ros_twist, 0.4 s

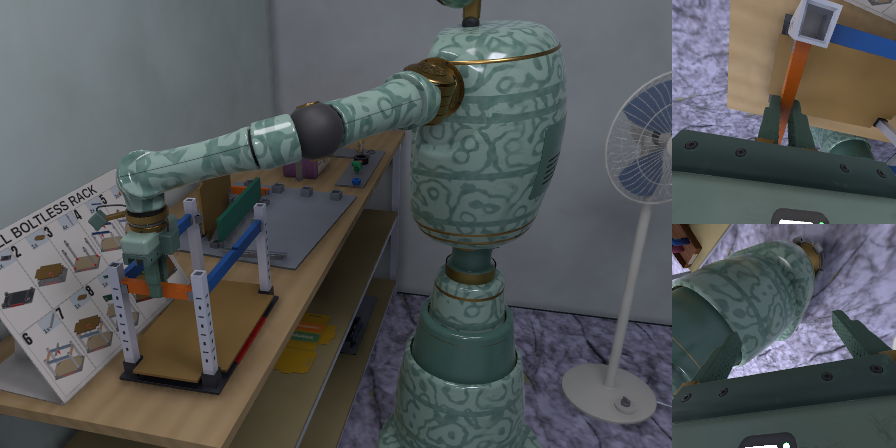R 77 -343 599, 0 50 -87, 1 -87 -50, 110. L 336 711 1007, 0 0 -100, 29 -96 0, 11. Base. Camera -419 1367 1566, 46 -78 -42, -86 -50 -2

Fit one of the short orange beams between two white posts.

right_twist: {linear: {x: 0.000, y: 0.000, z: 0.000}, angular: {x: 0.00, y: 0.00, z: 0.00}}
right_gripper: {position: 0.110}
left_twist: {linear: {x: 0.002, y: 0.001, z: 0.000}, angular: {x: 0.00, y: 0.00, z: -0.01}}
left_gripper: {position: 0.029}
cmd_vel: {linear: {x: 0.000, y: 0.000}, angular: {z: 0.000}}
